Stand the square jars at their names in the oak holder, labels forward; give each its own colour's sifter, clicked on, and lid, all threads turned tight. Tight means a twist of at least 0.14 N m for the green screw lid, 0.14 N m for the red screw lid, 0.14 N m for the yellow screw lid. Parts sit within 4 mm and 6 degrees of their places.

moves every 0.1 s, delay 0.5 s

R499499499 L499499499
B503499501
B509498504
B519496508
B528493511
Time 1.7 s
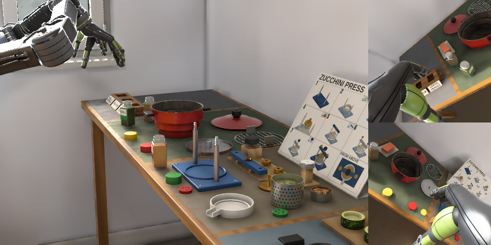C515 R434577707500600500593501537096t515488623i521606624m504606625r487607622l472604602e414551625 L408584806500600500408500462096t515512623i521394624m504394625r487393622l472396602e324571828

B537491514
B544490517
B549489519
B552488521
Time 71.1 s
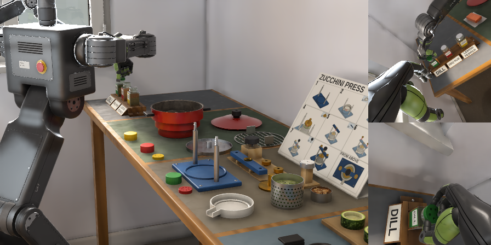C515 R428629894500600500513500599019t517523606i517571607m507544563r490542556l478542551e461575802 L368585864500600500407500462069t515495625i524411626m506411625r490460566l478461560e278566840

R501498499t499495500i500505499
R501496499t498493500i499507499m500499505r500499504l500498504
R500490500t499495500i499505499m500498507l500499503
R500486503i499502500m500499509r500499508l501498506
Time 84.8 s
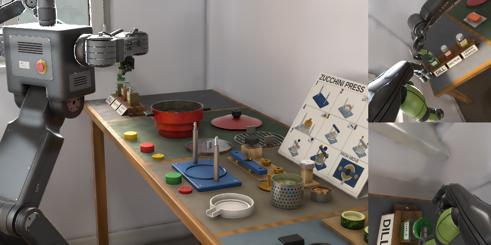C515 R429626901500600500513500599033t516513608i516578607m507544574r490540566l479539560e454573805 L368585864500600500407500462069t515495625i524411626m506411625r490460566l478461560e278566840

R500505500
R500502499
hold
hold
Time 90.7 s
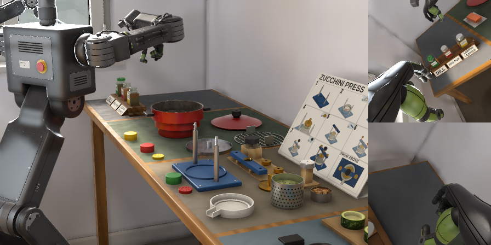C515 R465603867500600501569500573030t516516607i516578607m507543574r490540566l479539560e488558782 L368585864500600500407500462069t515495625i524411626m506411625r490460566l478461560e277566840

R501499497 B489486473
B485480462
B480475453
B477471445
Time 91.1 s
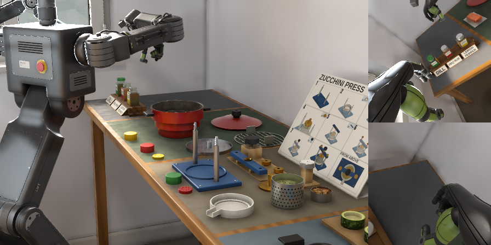C515 R465603867500600500569500572030t516516607i516578607m507543574r490540566l479539560e488557783 L367585864500600500407500462069t515495625i524411626m506411625r490460566l478461560e277566840

B473467437
B471464430
B468462425
B467461422
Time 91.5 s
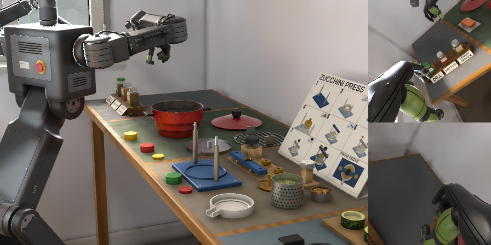C515 R475604854500600500574500567030t516516607i516578607m507543574r490540566l479539560e493557768 L378585859500600500405500469069t515495625i524411626m506411625r490460566l478461560e287566841

B465460421
B465459420
B466460421
B468461424
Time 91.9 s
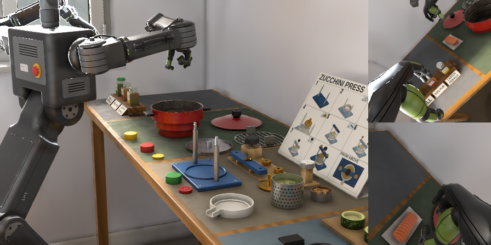C515 R498604818500600500585500553030t516516607i516578607m507543574r490540566l479539560e499557730 L403585840500600500401500487069t515495625i524411626m506411625r490460566l478461560e309566839

B469463428
B472466434
B475470441
B479474450
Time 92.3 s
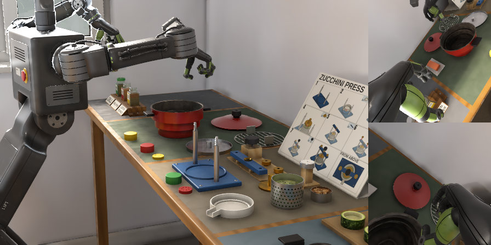C515 R516604766500600500595500531030t516516607i516578607m507543574r490540566l479539560e496557681 L429585810500600500401500511069t515495625i524411626m506411625r490460566l478461560e337566831

B483479459
B488484469
B492489479
B496495490
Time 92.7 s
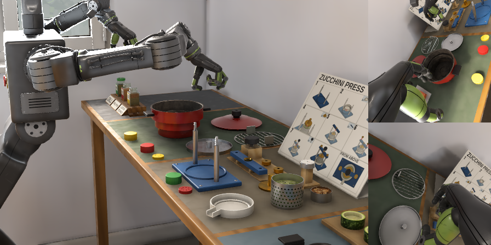C515 R521604716500600500599500510030t516516607i516578607m507543574r490540566l479539560e484557637 L446585777500600500405500532069t515495625i524411626m506411625r490460566l478461560e361566818

hold
hold
hold
hold
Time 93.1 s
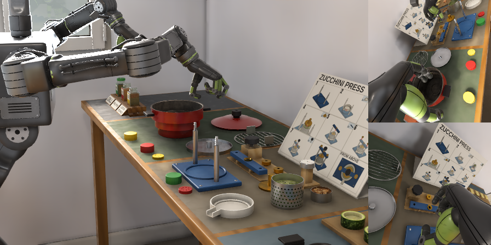C515 R519603686500600500600500497030t516516607i516578607m507543574r490540566l479539560e472558613 L452585757500600500410500544069t515495625i524411626m506411625r490460566l478461560e374566808

hold
hold
hold
hold
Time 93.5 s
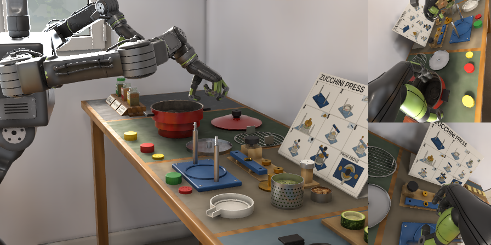C515 R519604683500600500600500495030t516516607i516578607m507543574r490540566l479539560e470558610 L453585755500600500411500545069t515495625i524411626m506411625r490460566l478461560e375566806

hold
Lt500501500i499499500m500503499
R499499498 Lt500506500i497493500m499521492
Lt500512500i494487500m499538475
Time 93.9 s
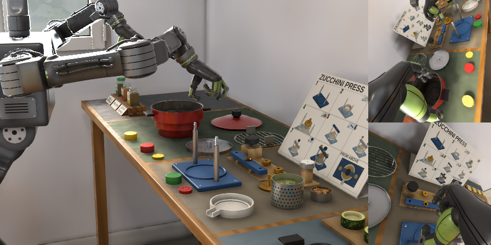C515 R519603682500600500600500495030t516516607i516578607m507543574r490540566l479539560e470558610 L453585754500600500411500545069t515495625i524411626m506411625r490460566l478461560e375566806

Lt500515499i493485498m500538458
Lt500512498i494490498m500524459
Li498495498
Li499499499m501503493
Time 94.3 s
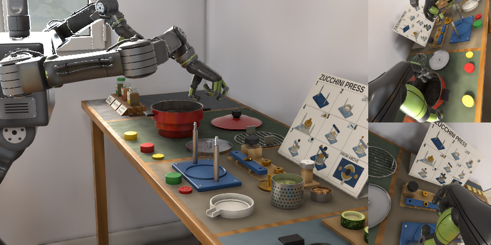C515 R519604683500600500600500495030t516516607i516578607m507543574r490540566l479539560e470558610 L453585755500600500411500545069t515495625i524411626m506412625r490460566l478461560e375566806

Li499499500m500501496
L499499498t500497501i499503501
L501502493t500488502i499512501
L504508486i500512501
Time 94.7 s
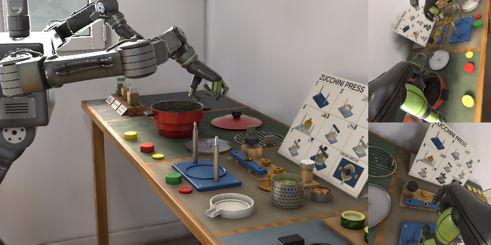C515 R519604683500600500600500495030t516516607i516578607m507543574r490540566l479539560e470558610 L453585754500600500411500545070t515510624i517395624m505454586r490460566l478461560e375566806

L509518474500499500500t500488500i500511496
L515527462t500492497i500509490
L517533455500498500500t500491491i501512482
L518536453t500488483
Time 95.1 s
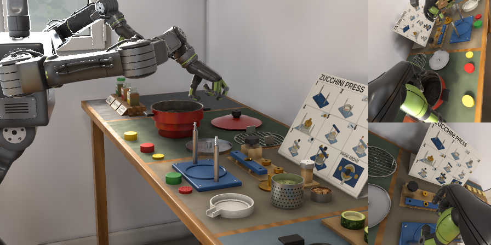C515 R519604683500600500600500495030t516516607i516578607m507543574r490540566l479539560e470558610 L453585754500600500411500545071t515512623i515396624m506457575r490460566l478461560e375566806

L517539454500498499500t500490485i500503493
L517541455500498499500t500495491i500501498e550510484
Re500499501 L516542456500498499500t499499500i500501499e550513480
L516543457t500496501i501506498m500500498r500500498l501499498
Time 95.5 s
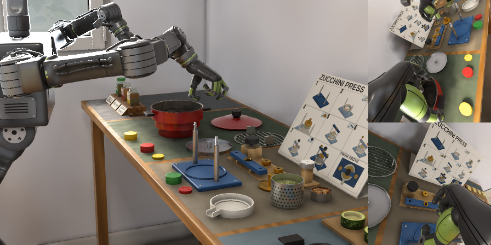C515 R519603683500600500600500495030t516516607i516578607m507543574r490540566l479539560e470558610 L457593745500600500410500544047t515497624i515413622m506457574r490460566l478461560e384566806

L516544459500498499500t500499499i500500499m500499500r501500500l501500500
L516545460i500499500
L515545462501498499500m500500501r500500501
L514543464
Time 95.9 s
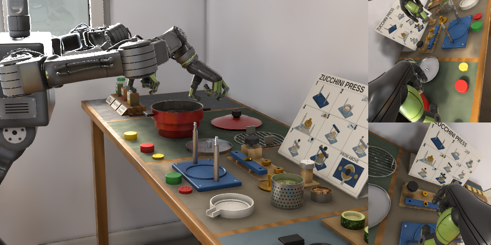C515 R519604683500600500600500495030t516516607i516578607m507543574r490540566l479539560e470557610 L465610725499600500409499542031t516485608i516421608m506457574r490460566l478461560e404569801

L511533472500499499500e521521474
L507522482500499499500
L503510492
L500503498
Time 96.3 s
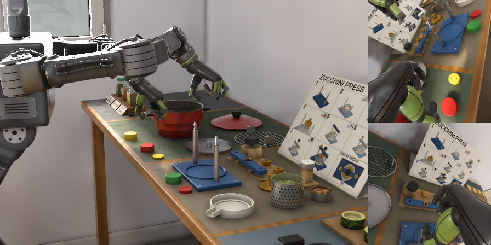C515 R519604683500600500600500495030t516516607i516578607m507543574r490540566l479539560e470557610 L472629708499600500408500540029t516483608i516423607m506456574r490460566l479461559e424578790

hold
hold
hold
hold
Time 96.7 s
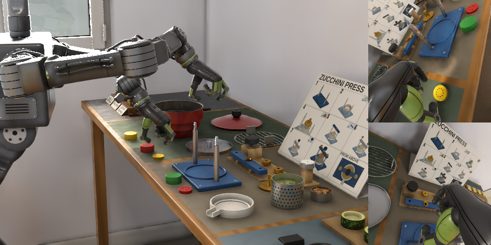C515 R519604682500600500600500495030t516516607i516578607m507543574r490540566l479539560e470557610 L477643695500600500408500539030t516484607i516422607m506457574r490460566l479461560e434588779

L499505499
L498512498
L498520498
L498523499500499501500
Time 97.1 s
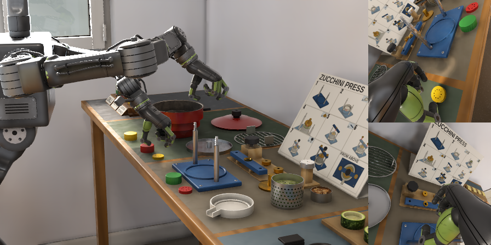C515 R519603682500600500600500495030t516516607i516578607m507543574r490540566l479539560e470557610 L477644695500600500408500539030t516484607i516422607m506457574r490460566l479461560e434589779

L498518500
L499510500
hold
hold
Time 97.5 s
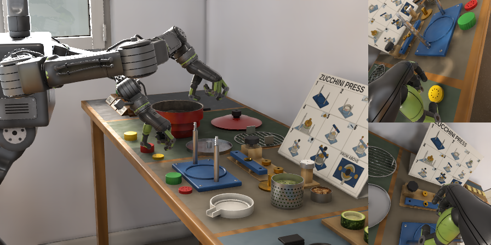C515 R519604682500600500600500495030t516516607i516578607m507543574r490540566l479539560e470557610 L477648695500600500408500539030t516484607i516422607m506457574r490460566l479461560e434590778

hold
Lt501497499i501505500
L500500499t502489499i501511500
Lt502487500i501511501
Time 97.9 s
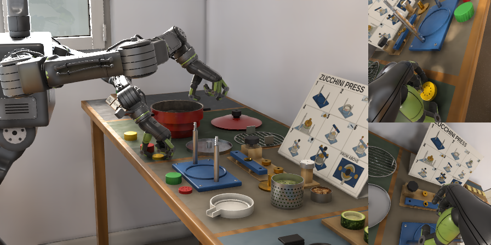C515 R519603682500600500600500495030t516516607i516578607m507543574r490540566l479539560e470557610 L477654695499600500407499538030t516484607i516422607m506457574r490460566l479461560e433595777

Lt500497500i499500500
Lt500499499i500500499m500500498r500500498l500499498
Lt500499498m500500497r500500497l501500497
R499499498 Lm500500497
R497500492500502500500 L499499500i500502500m500500497r500500497l500500497
